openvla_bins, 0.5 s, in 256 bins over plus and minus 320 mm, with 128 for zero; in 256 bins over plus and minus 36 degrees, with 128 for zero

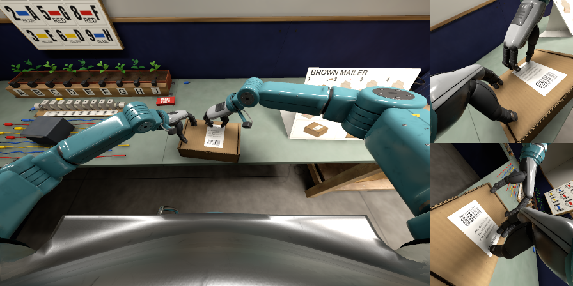R 8 -79 614, 3 35 94, -99 -10 7, 31, tips 16 24 124, 21 70 126, 4 70 125. L -104 -47 595, 30 56 77, -32 82 -47, 72, tips 15 -3 124, 21 -90 125, 4 -90 125. Base. Head 0 57. Camera 566, 0 -54 -84

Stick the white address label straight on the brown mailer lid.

127 136 125 128 129 129 82 128 128 128 128 128 128 128 128 128 128 128 128 128 128 128 193 128 128 128 128 128 128 128 128 128 128 128 128 128 128
